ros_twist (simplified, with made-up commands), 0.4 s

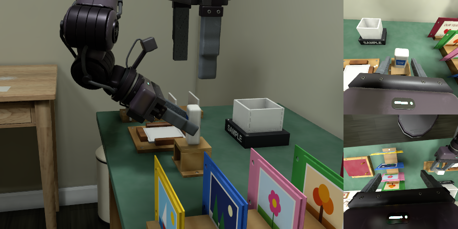R 418 -254 256, 0 0 -100, 0 100 0, 110. L 478 -51 95, 84 -10 -53, -12 -99 -1, 58. Base. Camera 253 -773 355, 24 92 -31, 97 -25 3

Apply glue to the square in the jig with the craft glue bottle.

right_twist: {linear: {x: 0.000, y: 0.000, z: 0.000}, angular: {x: 0.00, y: 0.00, z: 0.00}}
right_gripper: {position: 0.110}
left_twist: {linear: {x: -0.009, y: 0.002, z: 0.048}, angular: {x: 0.05, y: 0.29, z: -0.06}}
left_gripper: {position: 0.058}
cmd_vel: {linear: {x: 0.000, y: 0.000}, angular: {z: 0.000}}
